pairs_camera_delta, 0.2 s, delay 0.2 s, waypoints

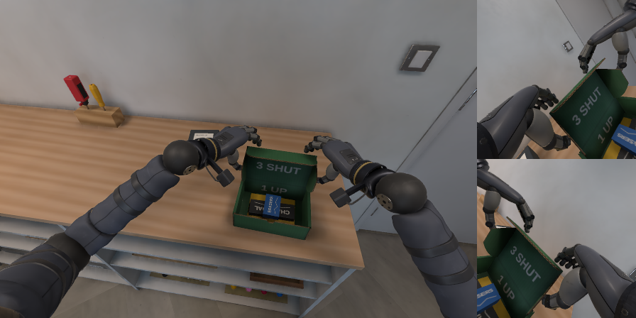R 205 13 581, -21 25 95, -25 -95 19, 71, tips 15 2 124, 21 87 125, 4 88 125, -13 88 122, -27 88 110. L 29 -14 608, 39 34 85, -57 82 -7, 70, tips 14 -2 124, 21 -87 126, 4 -88 125, -13 -87 121, -28 -89 109. Base. Camera 618, 0 -71 -71

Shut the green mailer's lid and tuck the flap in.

R: position x=-12 y=+15 z=+10 rotation rx=-8.9 ry=-1.5 rz=-10.5 grip=-6 thumb thumb_x=+2 thumb_y=+6 thumb_z=+0 index index_x=+0 index_y=+0 index_z=+0 middle middle_x=+0 middle_y=-1 middle_z=+0 ring ring_x=+0 ring_y=-1 ring_z=+0 little little_x=+0 little_y=+1 little_z=+0 | L: position x=+9 y=+18 z=+7 rotation rx=-5.7 ry=-0.8 rz=+12.6 grip=-4 thumb thumb_x=+2 thumb_y=-4 thumb_z=+1 index index_x=+0 index_y=+0 index_z=+0 middle middle_x=+0 middle_y=-1 middle_z=+0 ring ring_x=+0 ring_y=+0 ring_z=+0 little little_x=+0 little_y=+0 little_z=+0 | base forward=+0 left=+0 turn_left=+0.0
